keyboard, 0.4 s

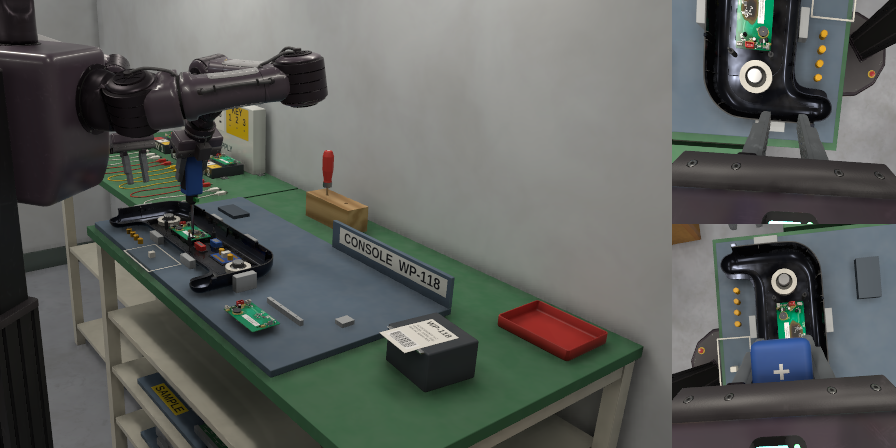R -329 477 1617, -26 90 34, 80 0 61, 42. L -490 534 1750, 21 94 -27, -80 0 -60, 30. Base. Camera 664, 1 34 94, 100 -4 0

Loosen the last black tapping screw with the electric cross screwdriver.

R> a1 f10 w1 x10 L> a1 s1
